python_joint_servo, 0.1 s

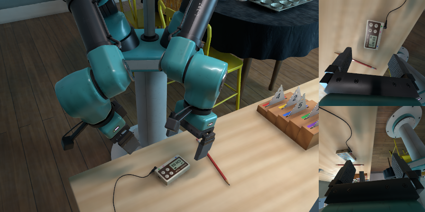R joints -13 56 68 3 70 65, 708 -71 98, -25 32 -91, -77 -64 -1, 94. L joints -14 49 89 -17 36 -26, 722 99 83, 17 -21 -96, -78 -63 0, 94. Camera 1214 19 616, -77 2 -64, 2 100 0
right.servo_j([-0.232, 0.982, 1.186, 0.049, 1.225, 1.126])
right.gripper.move(0.094)
left.servo_j([-0.239, 0.850, 1.552, -0.301, 0.627, -0.452])
left.gripper.move(0.094)

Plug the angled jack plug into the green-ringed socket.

finish()
